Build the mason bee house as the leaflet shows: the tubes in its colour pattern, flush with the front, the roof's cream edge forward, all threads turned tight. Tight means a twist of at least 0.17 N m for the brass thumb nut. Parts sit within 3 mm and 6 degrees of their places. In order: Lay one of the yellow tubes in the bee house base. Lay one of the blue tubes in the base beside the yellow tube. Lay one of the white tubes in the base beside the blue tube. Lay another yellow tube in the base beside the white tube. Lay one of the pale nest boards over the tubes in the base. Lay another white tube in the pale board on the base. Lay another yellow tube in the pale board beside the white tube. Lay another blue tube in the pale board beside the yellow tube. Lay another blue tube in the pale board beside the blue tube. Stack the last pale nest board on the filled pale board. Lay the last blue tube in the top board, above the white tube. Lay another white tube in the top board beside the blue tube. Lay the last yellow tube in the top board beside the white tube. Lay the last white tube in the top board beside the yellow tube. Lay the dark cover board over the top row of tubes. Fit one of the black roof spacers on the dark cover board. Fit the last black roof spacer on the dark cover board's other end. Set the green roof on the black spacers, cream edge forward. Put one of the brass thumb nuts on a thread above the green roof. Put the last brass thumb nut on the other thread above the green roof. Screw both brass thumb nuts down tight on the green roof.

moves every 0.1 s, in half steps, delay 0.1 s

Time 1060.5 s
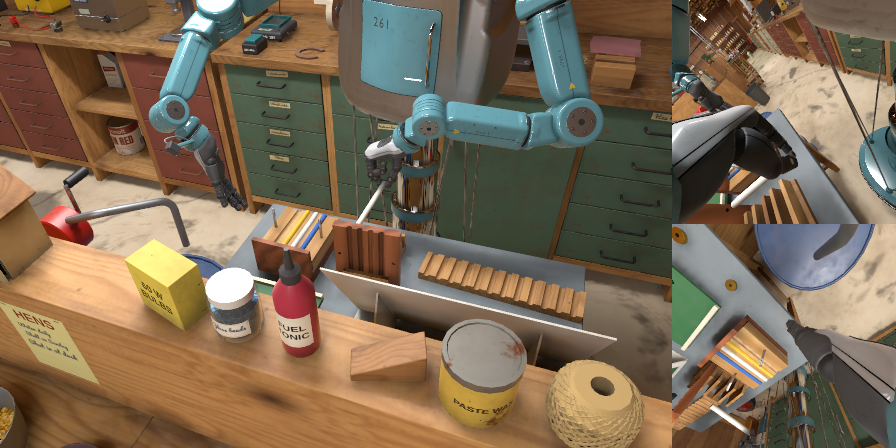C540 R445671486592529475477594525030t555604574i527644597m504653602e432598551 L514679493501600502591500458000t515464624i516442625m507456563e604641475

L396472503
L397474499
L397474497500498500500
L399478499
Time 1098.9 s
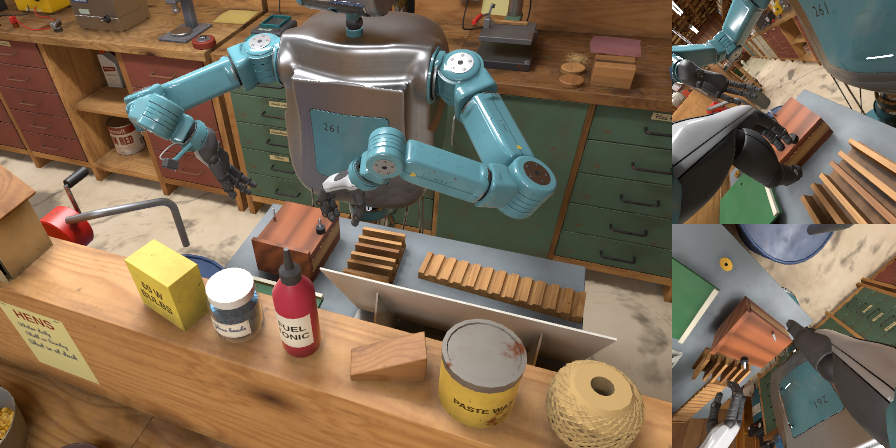C540 R452657474593532483483581556029t555604574i527644597m504653602e383643529 L501679456500600500586500450034t515478624i524429625m506428625e586655448

R490482521 L587524444500490498500
R492482523 L587526444500492498500
R490482525 L587526444500492500500
R487480526500500500500 L585526443500490500500
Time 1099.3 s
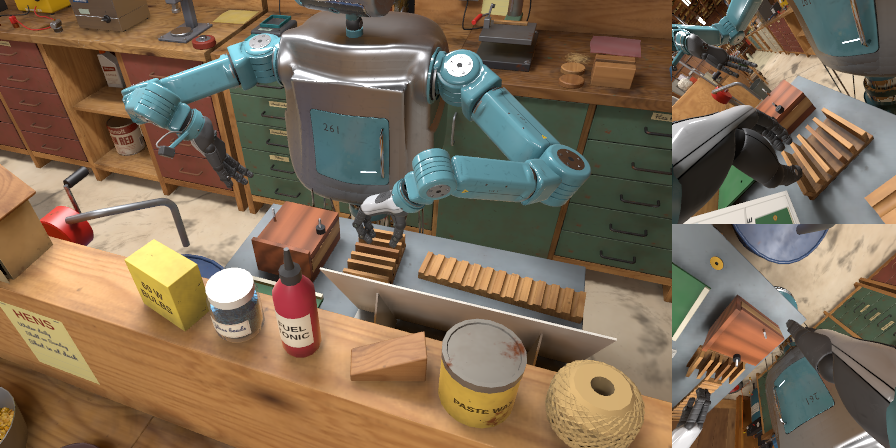C540 R450653478593532482483581556029t555604574i527644597m504653602e381641533 L520684443499600500590501456034t515478624i524429625m506428625e603654456

R489480527 L586526446500490498500
R489480527 L586526446498492498500
R490482525 L587524444498492498500
R490482523 L585524443500492498500
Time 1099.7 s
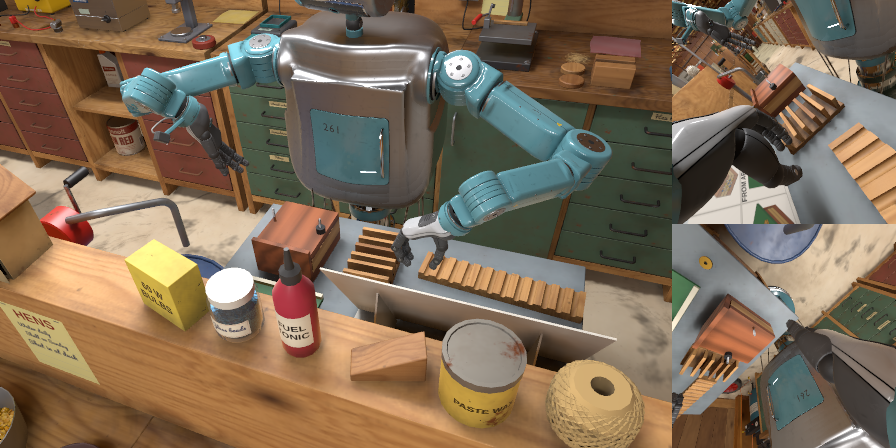C540 R448649484593532482483581556029t555604574i527644597m504653602e380639538 L538690431500600500592500462034t515478624i524429625m506428625e614651463

R490484523 L585526443500490500500e525480518
R491484519 L587526444500490500500
R493486517 L587524444498490500500
R493488515 L586524446498492498500
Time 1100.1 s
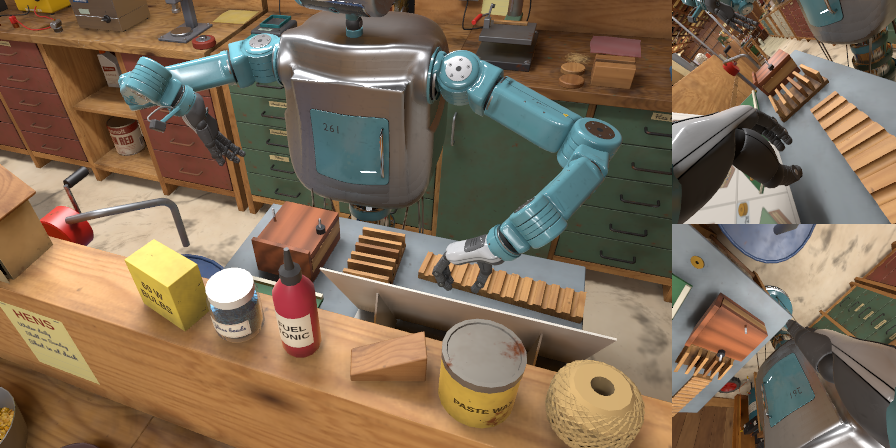C540 R446645488593532482483581556029t555604574i527644597m504653602e378637542 L557695419499600500595501469034t515478624i524429625m506428625e618648466

R494490513 L584526445500492498500
R496492511 L580524447500492498500
R496494510 L573522452498492498500
R497494506 L555516463498494498500
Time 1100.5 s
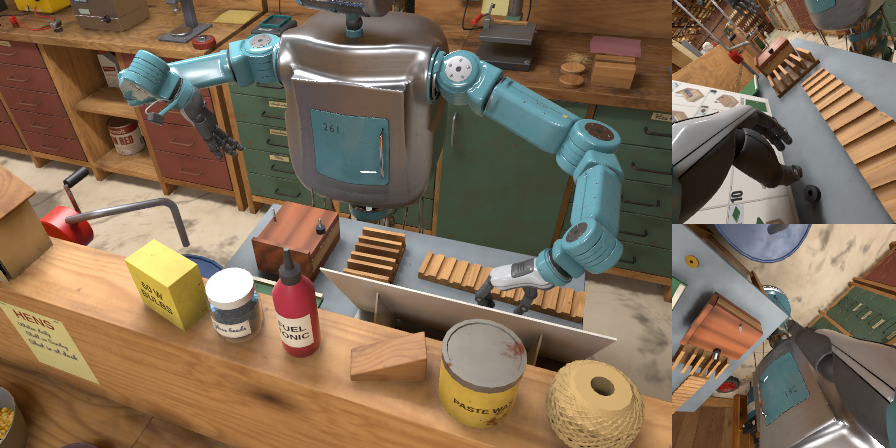C540 R445643491593532482483581556029t555604574i527644597m504653602e378636544 L574700408500600500597500474034t515478624i524429625m506428625e617649465

R497496504 L536510478500496500500
L516504489
R500500502
hold
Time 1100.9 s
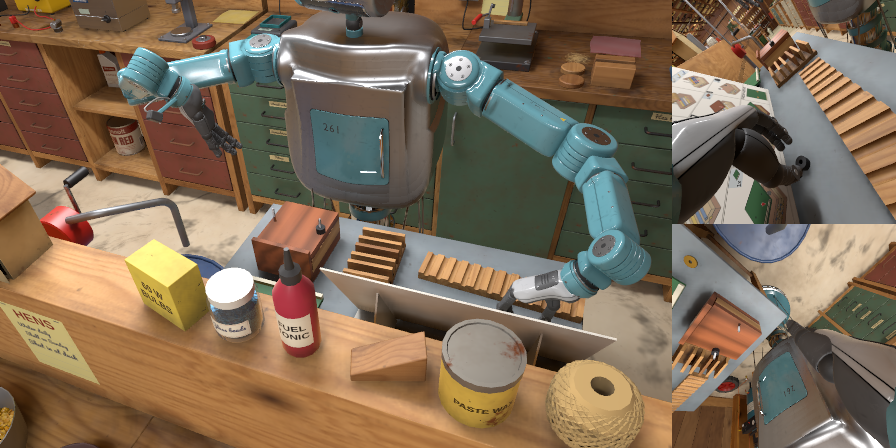C540 R444643492593532483483581556029t555604574i527644597m504653602e378636545 L579701405499600500597501476034t515478624i524429625m506428625e615650464

hold
hold
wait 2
L502514500
L502526498t500498500i500502500m500502500
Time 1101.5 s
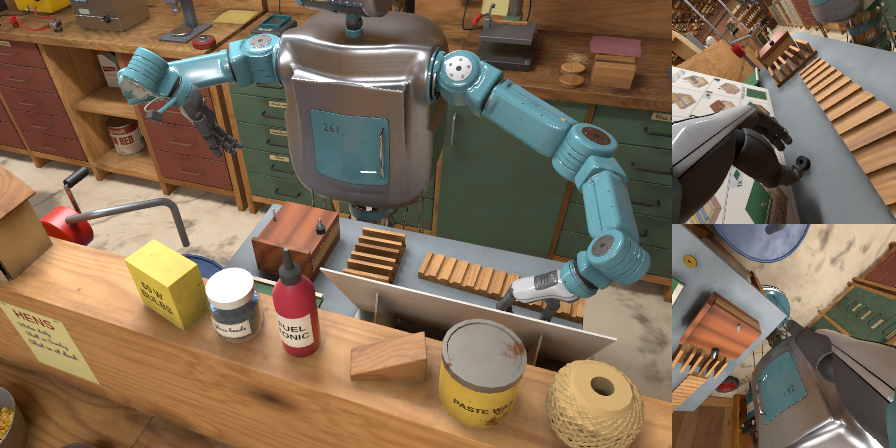C540 R444643492593532483483581556029t555604574i527644597m504653602e378636545 L579702405500600500597500476034t515478624i524429625m506428625e615650464

L502532498t501497500i500501500m500501500
L502530500t501492499i500503500m500503499
L502526500t500499500i500499500m501500500
L500520500t500496499i500502500m500503500
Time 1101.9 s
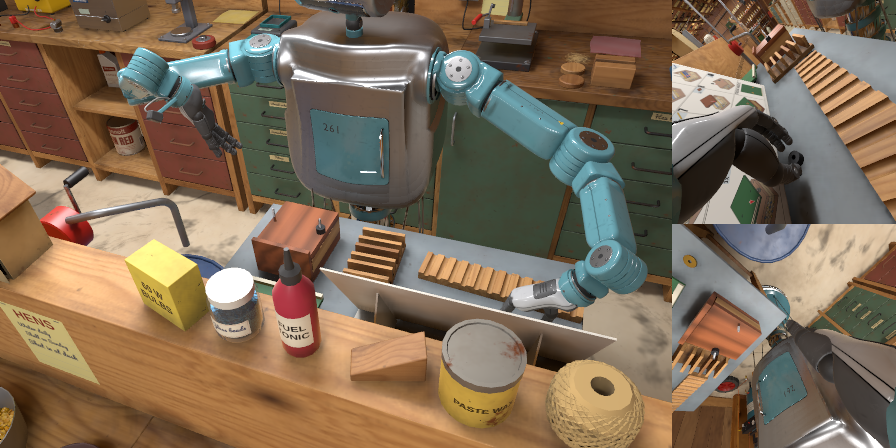C540 R444643492593532483483581556029t555604574i527644597m504653602e378636545 L580708405500600500597500476028t516473624i524431625m506430625e614653464

L498512500t500501501m500501501
L500506500500502498500t500497500i500507500m500504500
Li500504500m500505500
Lt500496500i500504500m500505500
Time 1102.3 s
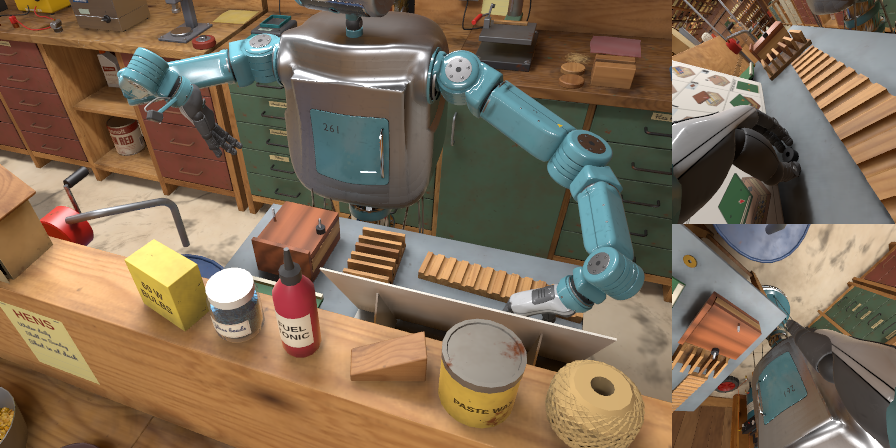C540 R444643492593532483483581556029t555604574i527644597m504653602e378636545 L580710405500600500597500475023t515472624i524434625m507433625e613653463

Lt500496500i500504500m500505500
hold
Lt500498499i500501500
Lt500492497i499502499m500504498
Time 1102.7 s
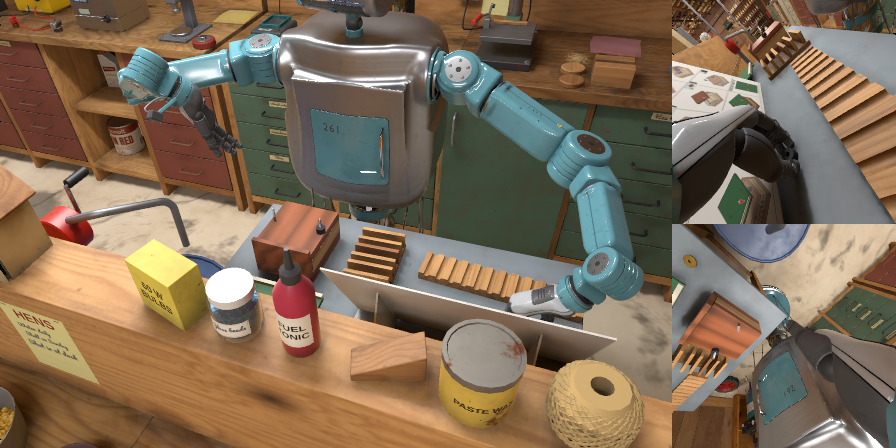C540 R444643492593532483483581556029t555604574i527644597m504653602e378636545 L580710405500600500597500475016t516469624i524438625m507438625e613653463

L500496500t501486495i499505498m499506497
L500482500i499506498
L493466503i499506498m499507497
L469458517
